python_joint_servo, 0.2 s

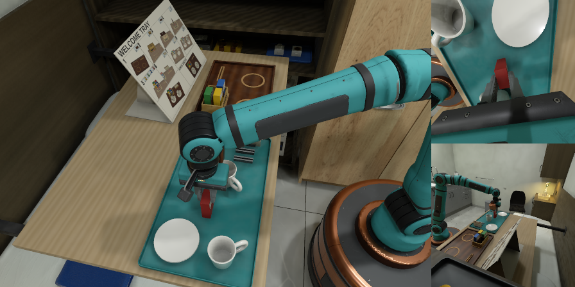R joints -23 10 95 0 75 109, 696 271 78, 0 0 -100, 100 8 0, 23. Camera 544 644 727, 20 -64 -74, -96 -27 -4
arm.servo_j([-0.404, 0.171, 1.653, -0.005, 1.315, 1.900])
arm.gripper.move(0.023)

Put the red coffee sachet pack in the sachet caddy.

arm.servo_j([-0.404, 0.170, 1.644, -0.004, 1.328, 1.900])
arm.gripper.move(0.021)
